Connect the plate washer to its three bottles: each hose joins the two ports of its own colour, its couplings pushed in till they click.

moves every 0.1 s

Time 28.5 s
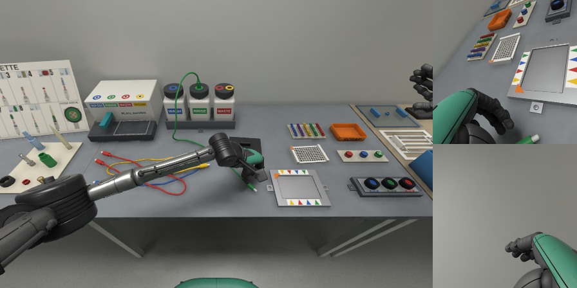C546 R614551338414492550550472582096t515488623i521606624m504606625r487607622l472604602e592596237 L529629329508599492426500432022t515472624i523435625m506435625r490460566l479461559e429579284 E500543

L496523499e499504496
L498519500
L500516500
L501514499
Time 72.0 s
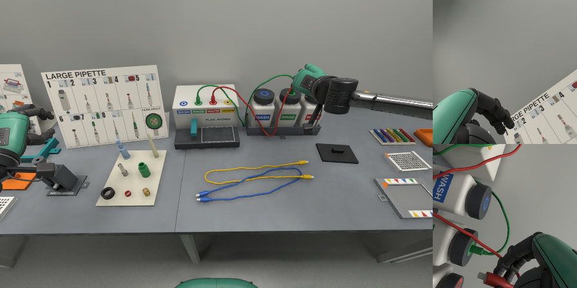C546 R580575385562539568428495569008t514535624i525558625m506559625r490543556l478542551e615532270 L387579341484557580512582444023t515472624i524435625m507434625r490459566l478460559e373516230 E500543

R539486540511495486500t503522492i497488496m499490496e496502506
R534490540511495487500t503523491i497487495m499489495e492504511
R528493538510496488500t503523491
R520495530507497491500
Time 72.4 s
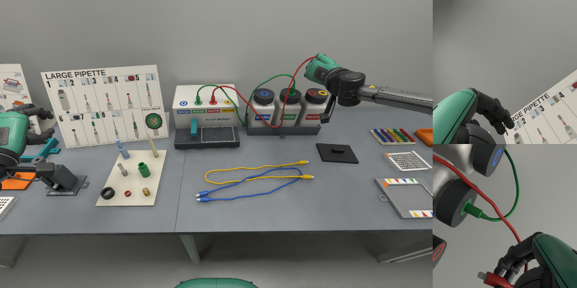C546 R593570402563517576423499564008t514536624i524558626m506558625r490543556l478542551e612534274 L387579341484557580512582444023t515472624i524435625m507434625r490459566l478460559e373516229 E500543

R512498520505498494500
R505498510
Rt503517494i498490497m500492497
hold
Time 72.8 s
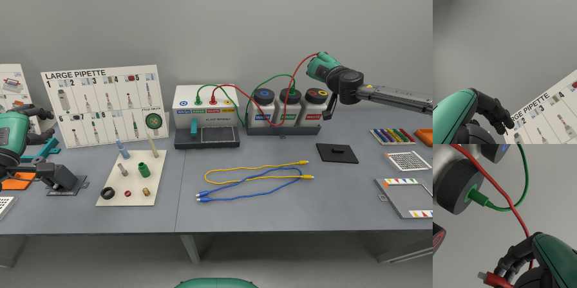C546 R596569406563512577423500563008t514535624i524559626m506558625r490543556l478542551e610536277 L387579341484557580512582444023t515472624i524435625m507434625r490459566l478460559e373516229 E500543

hold
hold
R500500500
R500504500502500501500
R499512500505500504500
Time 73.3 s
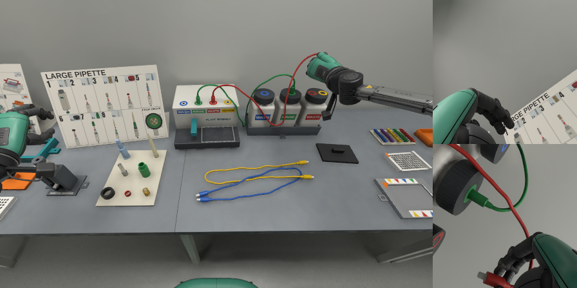C546 R596570406563512577423499563008t515535624i524559626m507558625r490543556l478542551e610537277 L387579341484557580512582444023t515472624i524435625m507434625r490459566l478460559e373516229 E500543

R498522500507500506500
R499530500508500507500
R499531500507500506500
R499525500504500503500
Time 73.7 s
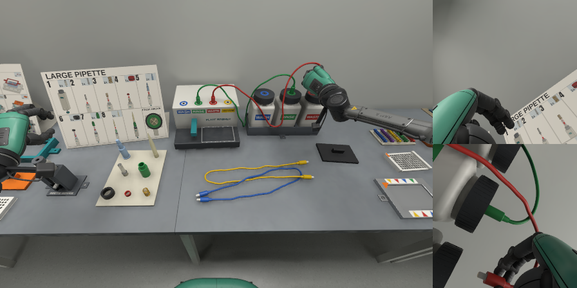C546 R595581406562510578423486563008t515535624i524559626m507558625r490543556l478542551e608548277 L387579341484557580512582444023t515472624i524435625m507434625r490459566l478460559e373516229 E500543

R499514500502500501500
R500505500
hold
hold
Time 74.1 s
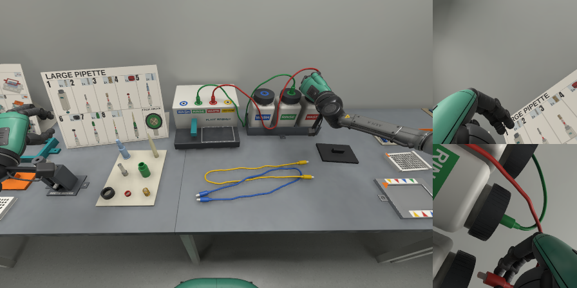C546 R595585406562509578423484562008t515535624i524559626m507558625r490543556l478542551e607550278 L387579341484557580512582444023t515472624i524435625m507434625r490459566l478460559e373516230 E500543

hold
R500505499
R500510499499500499500
R500511499e498501503
R500509500
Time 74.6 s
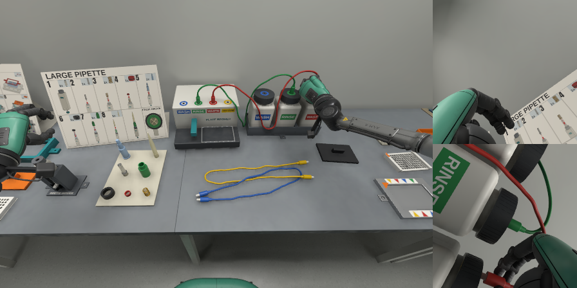C546 R595588405562509578423485562008t515535624i524559626m507558625r490543556l478542551e606551278 L387579341484557580512582444023t515472624i524435625m507434625r490459566l478460559e373516229 E500543

R501509500
R502511498t503520493i498488496m499491496
R502510498t503522492i498487495m499490495
Rt504524490i498485494m499489494
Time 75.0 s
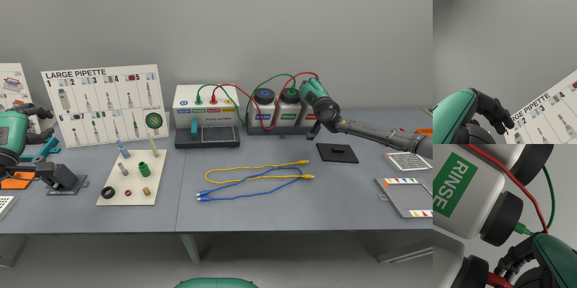C546 R595589405562508578423485562008t514536624i524559626m506558625r490543556l478542551e606552279 L387578341484557580512582444023t515472624i524435625m507434625r490459566l478460559e374516230 E500543

hold
hold
hold
R503510499
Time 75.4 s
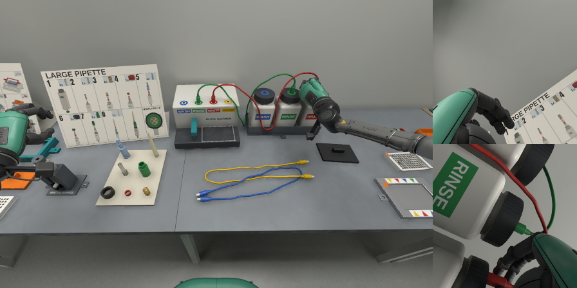C546 R595589405562508578423485562007t513536624i525558626m505558625r490543556l478542551e606552279 L387578341484557580512582444023t515472624i524435625m507434625r490459566l478460559e374516230 E500543

R505513498t507537481i495479491m500482491r500500501l501499501
R506516498t511551464i492470484m499473484
R507520498t511551462i490470483m497472483
R509523497t511552461r500500499
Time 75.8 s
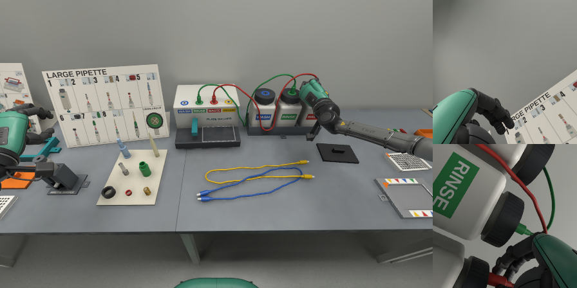C546 R596590406562507578423483562006t512538623i526559626m506559625r490543557l479541551e606553279 L388579341484557580512582444023t515472624i524435625m507434625r490459566l478460559e374516230 E500543

R509524497i491468483m498471482
Ri491467482m498470482
R509523498
hold
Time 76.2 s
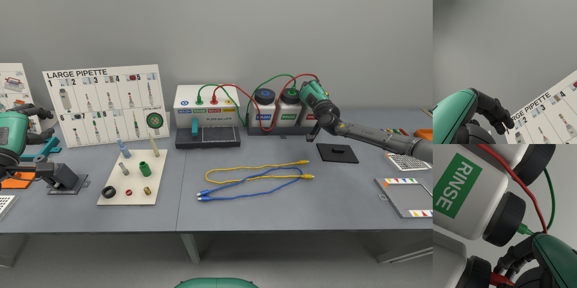C546 R597590406561506579423483561006t512539623i525560627m505560626r490543556l479541551e606553280 L388579341484557581512582444023t515472624i524435625m507434625r490459566l478460559e375516231 E500543

hold
R509524498
R510525499
R511526499
R512527499
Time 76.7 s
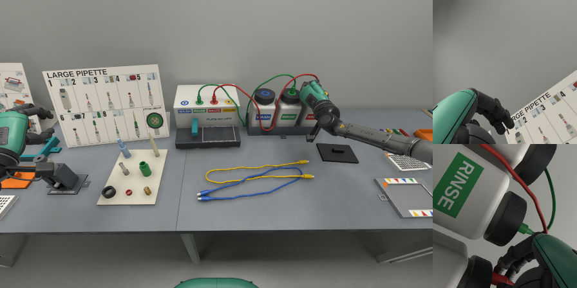C546 R597590406561506579423482561006t511540623i525560627m505561626r490543556l479541551e606554280 L388579341484557581512582444023t515472624i524435625m507434625r490459566l478460559e375516231 E500543

Ri492465481m499468480l500501499
hold
hold
hold
R506516498t513548464i493466483m499468480
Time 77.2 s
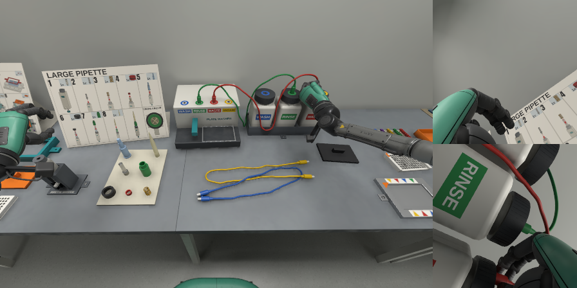C546 R597591406561507579423482561005t511541622i524561627m505562627r490543556l478542550e605554280 L388579341484557581512582444023t515472624i524435625m507434625r490459566l478460559e375516230 E500543

R503510500t510538476i494473487m500474485r500499502l500499502
R501505501t505512495i498490495m500491494r500498506l501499503
R499501501t503491501i499503498m501503498l501497506
Rt503488502i499505499m501505499l501498506
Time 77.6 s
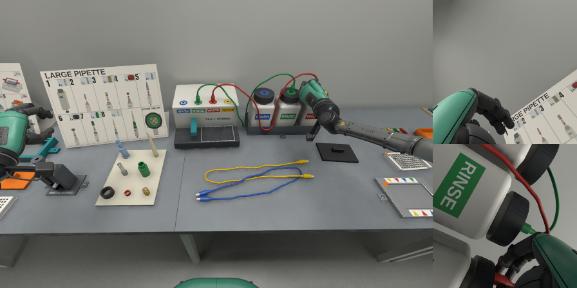C546 R596591406562509578423484562009t512538623i525562626m505562625r490541561l479540554e605553279 L387578340484557580512582444023t515472624i524435625m507434625r490459566l478460559e373516229 E500543

R499501500t503487502i499504499r500498504
Rt501493501m501502500l500500503
Rt500499500i499500500r500500502
Rm500499500r500501501
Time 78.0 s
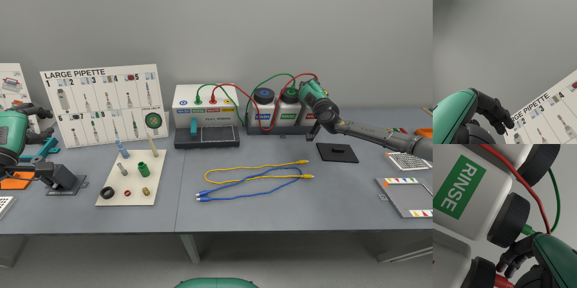C546 R595591406562509578423485562024t515527625i524566625m506566625r490539565l479539559e605553279 L387578340484557580512582444023t515472624i524435625m507434625r490459566l478460559e373516229 E500543

Rr500501501
Rr500500501
hold
hold
R492499491
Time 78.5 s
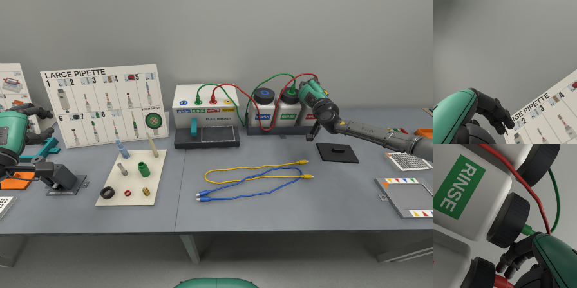C546 R595591405562509578423485563022t515528624i523565625m506565625r490540566l479539559e605553279 L387578340484557580512582444023t515472624i524435625m507434625r490459566l478460559e373516229 E500543

R484497480499500501500
R476492468497501504500e518488484
R470486461495502507500e519483483
R465483456491503511500
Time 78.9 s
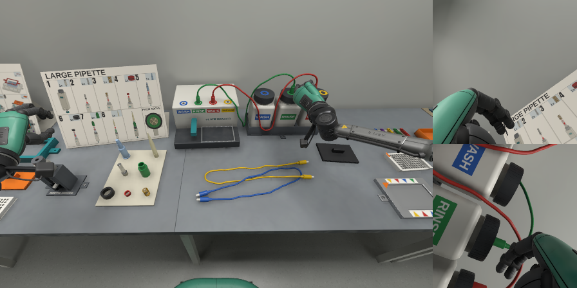C546 R584588392562518576425483564022t515528624i523565625m506565625r490540566l479539559e611549273 L387579341484557580512582444023t515472624i524435625m507434625r490459566l478460559e373516229 E500543

R462482454488504514500
R459487454486504517500
R457495456485504518500
R456506459485505518500e499496503
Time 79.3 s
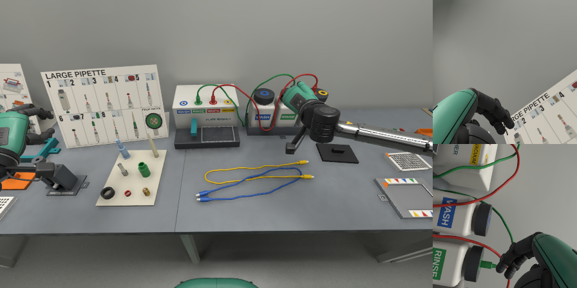C546 R567585373558547567434479572022t515528624i523565625m506565625r490540566l479539559e616544268 L387579341484557580512582444023t515472624i524435625m507434625r490459566l478460559e373516230 E500543

R455514462484505519500e493499510
R454518464484505519500e491503512
R455519465484505519500e489505513
R455520465484505519500e488507514
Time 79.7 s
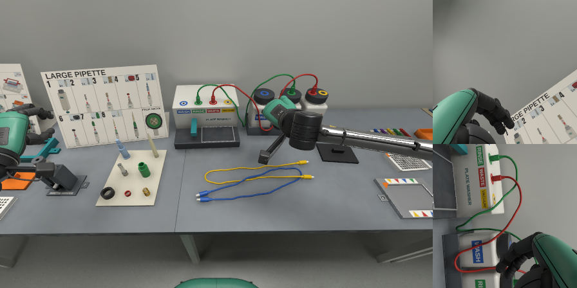C546 R548593357546574549445480581022t515528624i523565625m506565625r490540566l479539559e613545272 L387579341484557580512582444023t515472624i524435625m507434625r490459566l478460559e373516229 E500543

R456521466484505519500e488509513
R456521466485505519500e487511512
R456520466485505519500e487512511
R457521465484505519500e486514510
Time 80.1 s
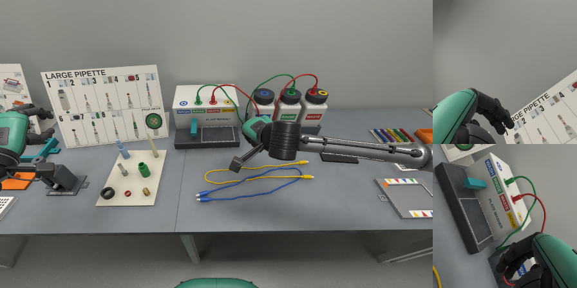C546 R528603342525593528456485589022t515528624i523565625m506565625r490540566l479539559e608549277 L387579341484557580512582444023t515472624i524435625m507434625r490459566l478460559e373516229 E500543

R457522466484505519500e486516509
R458525467485505519500
R461531469485504519500
R469537475487504517500
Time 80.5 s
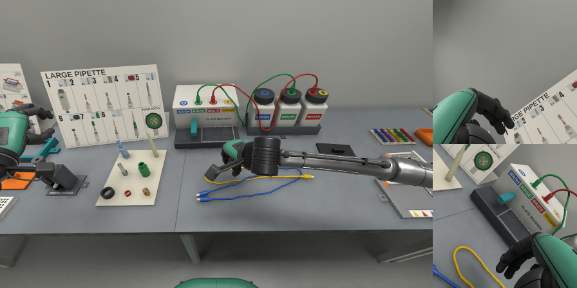C546 R510615327500600505465495594022t515528624i523565625m506565625r490540566l479539559e602557280 L387579341484557580512582444023t515472624i524435625m507434625r490459566l478460559e373516229 E500543

R479541482489503514500
R488536490492502510500
R495526495495502506500
R498513498e499503499
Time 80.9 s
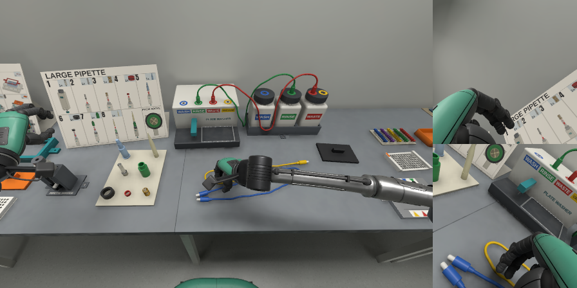C546 R505628323488599495469501595022t515528624i523565625m506565625r490540566l479539559e600565277 L387579341484557580512582444023t515472624i524435625m507434625r490459566l478460559e373516229 E500543

R500504499500500501500
hold
hold
R500500500
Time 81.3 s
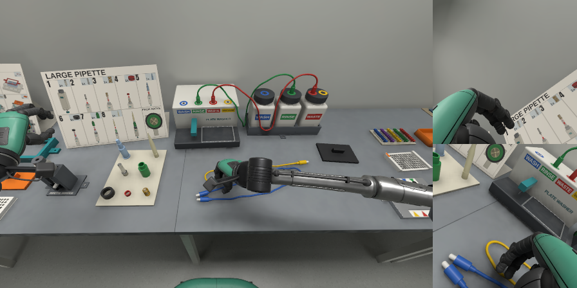C546 R505628323487599496469500595022t515528624i523565625m506565625r490540566l479539559e600565277 L387579341484557580512582444023t515472624i524435625m507434625r490459566l478460559e373516229 E500543

B499507500
B499518500
B498528500
B498530500
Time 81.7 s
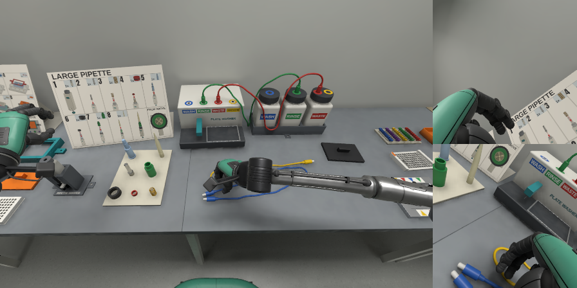C546 R505628323487599496469500595022t515528624i523565625m506565625r490540566l479539559e601565277 L387578341483557580512582444023t515472624i524435625m507434625r490459566l478460559e374516230 E500543

B498525500
hold
hold
hold
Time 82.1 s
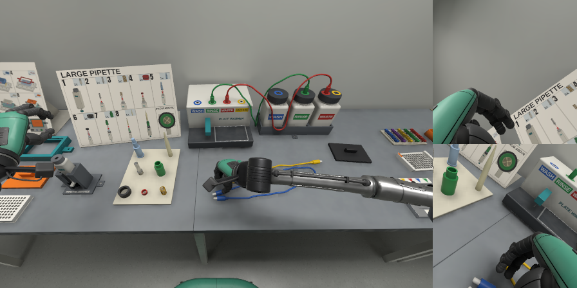C546 R505628323488599496469500595022t515528624i523565625m506565625r490540566l479539559e600565277 L387579341484557580512582444023t515472624i524435625m507434625r490459566l478460559e374516229 E500543

hold
hold
hold
hold
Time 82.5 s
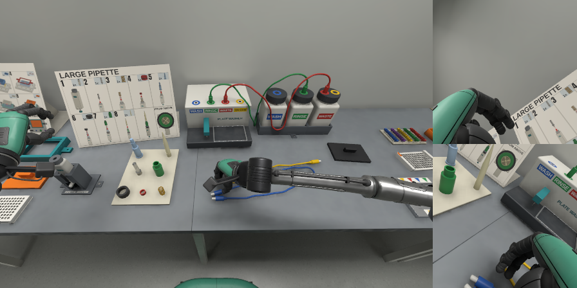C546 R505628323487599496469500595022t515528624i523565625m506565625r490540566l479539559e601565277 L387579341484557580512582444023t515472624i524435625m507434625r490459566l478460559e374516229 E500543

hold
hold
hold
hold
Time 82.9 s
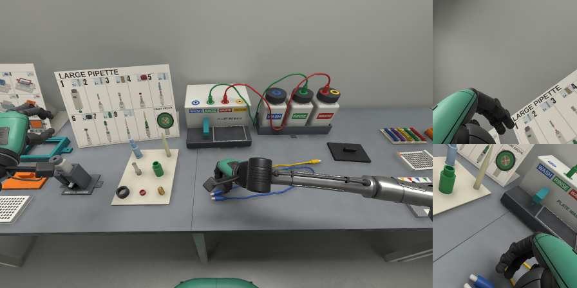C546 R505628323487599496469500595022t515528624i523565625m506565625r490540566l479539559e600565277 L387579341484557580512582444023t515472624i524435625m507434625r490459566l478460559e373516229 E500543

R497501500498500497500t500505500i500496500m500495500
R496503501496500494500
R495504501495500493500i500496500
R495504501494499493500t500506498i500498499m500498499
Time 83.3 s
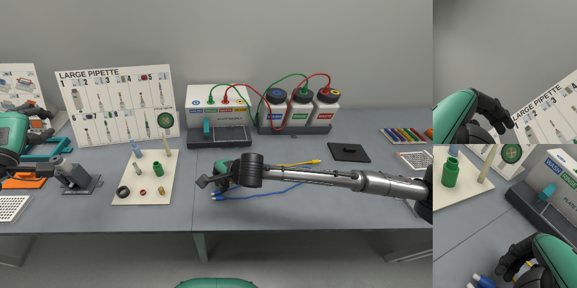C546 R504630323495599490469508595013t515533624i523561625m506560625r490540566l479539559e596565280 L387579341484557580512582444023t515472624i524435625m507434625r490459566l478460559e373516229 E500543

R495503501494499493500t500501500i500499500m500499500
R496503501494500493500t500505498i500498499m500497499
R495504501495500492500t501512496i499494498m500494497r500500498l500500497
R495504501495499492500t500498501i500500501m500501501r500500501l500499500
